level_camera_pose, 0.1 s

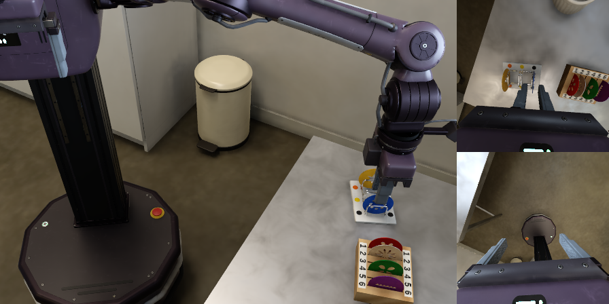R -303 416 597, 0 100 0, -99 0 -13, 110. L 274 663 581, 0 100 0, -8 0 -100, 22. Camera 735, 0 70 72, 100 0 0
R424604399500600500401500487110 L568666395500600500492500400022

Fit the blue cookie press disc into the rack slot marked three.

L569669395500600500492500400022
